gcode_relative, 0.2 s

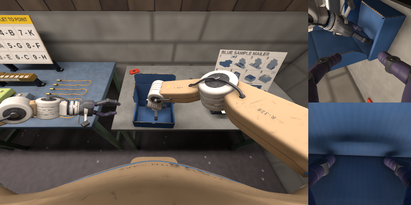R 474 -11 824, 47 -2 -88, 4 100 0, 73, tips 0 -45 146, 0 45 147. L 363 193 977, 30 -82 -49, -17 46 -87, 54, tips 0 35 146, 0 -35 147. Base. Head 0 54. Camera 91 3 1412, 58 0 -81, 0 -100 0

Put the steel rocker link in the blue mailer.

T1 G91 G1 X-21.4 Y1.0 Z15.6 A0.0 B0.0 C0.0 S73.4
